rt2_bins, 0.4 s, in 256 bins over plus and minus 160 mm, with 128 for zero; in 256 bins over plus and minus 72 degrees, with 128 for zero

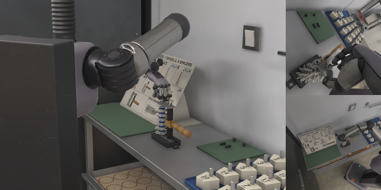R 483 -106 153, 2 4 -100, -41 -91 -4, 8, tips 14 25 91, 15 54 92, 5 37 62, -9 34 56. Base. Camera -939 -747 593, 86 44 -26, 45 -89 0

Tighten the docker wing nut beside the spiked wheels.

0 130 128 128 128 128 37 230 128 128 128 128 128 128 128 128 128 128 128 128 128 128 128
